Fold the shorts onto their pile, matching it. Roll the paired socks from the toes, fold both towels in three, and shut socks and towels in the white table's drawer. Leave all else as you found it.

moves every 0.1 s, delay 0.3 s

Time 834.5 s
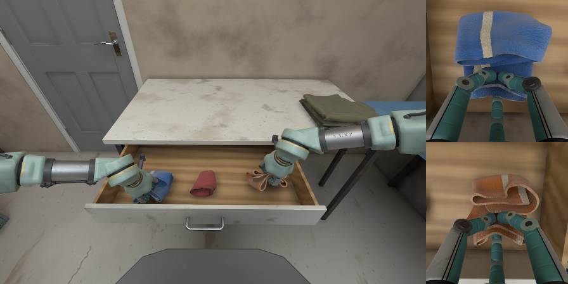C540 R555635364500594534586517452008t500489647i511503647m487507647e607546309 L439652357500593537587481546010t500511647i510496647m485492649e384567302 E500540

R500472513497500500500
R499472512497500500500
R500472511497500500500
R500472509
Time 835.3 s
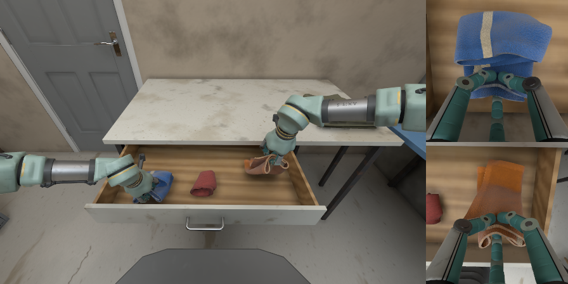C540 R556619371500596529586515452008t500489647i511503647m487507647e604537309 L439652357500593537587481546010t500511647i510496647m485492649e384567302 E500540

R500472501
R500472500
R500472501499500500500
R500473500
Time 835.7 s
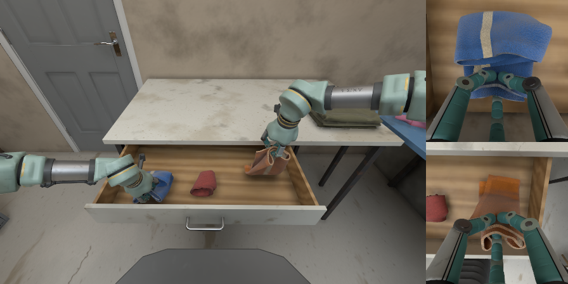C540 R555611373500596526586514452008t500489647i511503647m487507647e603533308 L439652357500593537587481546010t500511647i510496647m485492649e384567302 E500540

R500474501498500500500
R500476500
R500478500
R500482499
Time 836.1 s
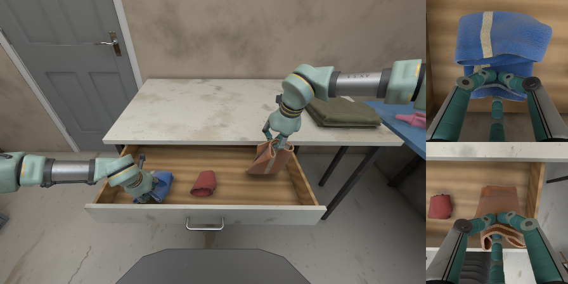C540 R555603373500597525586513451008t500489647i511503647m487507647e602529307 L439652357500593537587481546010t500511647i510496647m485492649e384567302 E500540

R500486499
hold
hold
hold
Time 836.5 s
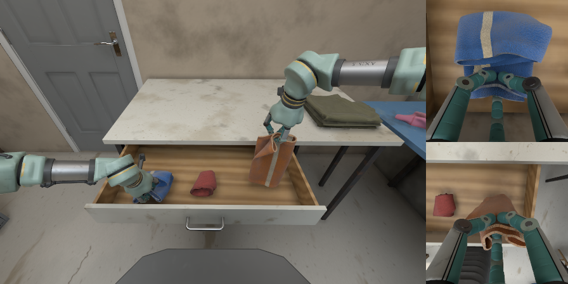C540 R555598373500597524586513451008t500489647i511503647m487507647e602527307 L439652357500593537587481546010t500511647i510496647m485492649e384567302 E500540

hold
hold
hold
hold
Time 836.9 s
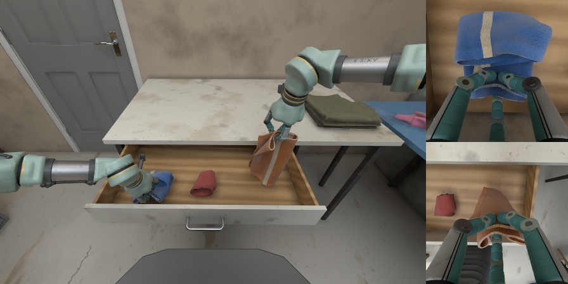C540 R555596373500597524586513451008t500489647i511503647m487507647e601526306 L439652357500593537587481546010t500511647i510496647m485492649e384567302 E500540

hold
hold
hold
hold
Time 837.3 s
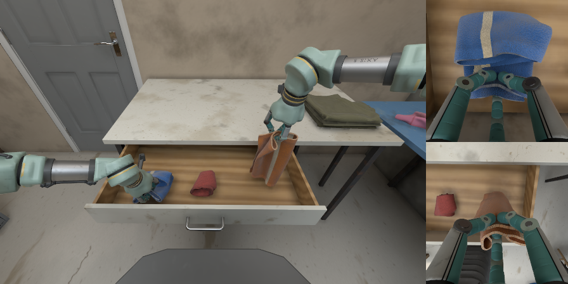C540 R555596373500597524586513451008t500489647i511503647m487507647e601526306 L439652357500593537587481546010t500511647i510496647m485492649e384567302 E500540

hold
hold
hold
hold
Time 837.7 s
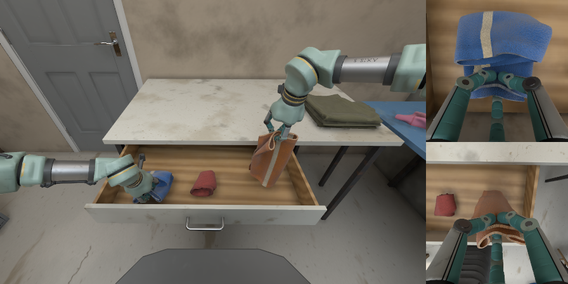C540 R555596373500597524586513451008t500489647i511503647m487507647e601526306 L439652357500593537587481546010t500511647i510496647m485492649e384567302 E500540

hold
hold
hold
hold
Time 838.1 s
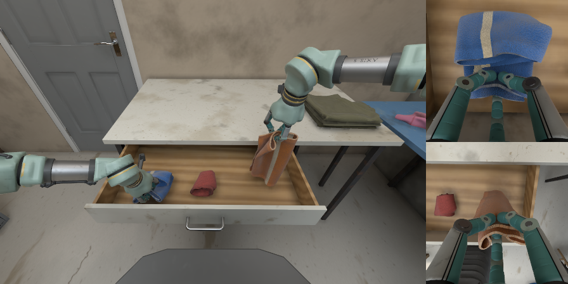C540 R555596373500597524586513451008t500489647i511503647m487507647e601526306 L439652357500593537587481546010t500511647i510496647m485492649e384567302 E500540

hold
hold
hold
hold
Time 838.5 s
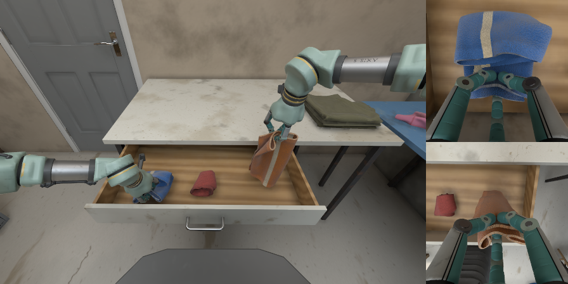C540 R555596373500597524586513451008t500489647i511503647m487507647e601526306 L439652357500593537587481546010t500511647i510496647m485492649e384567302 E500540

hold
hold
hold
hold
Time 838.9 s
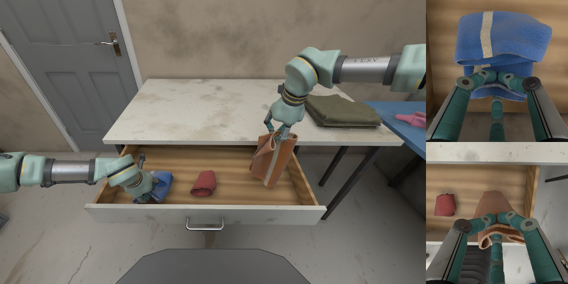C540 R555596373500597524586513451008t500489647i511503647m487507647e601526306 L439652357500593537587481546010t500511647i510496647m485492649e384567302 E500540

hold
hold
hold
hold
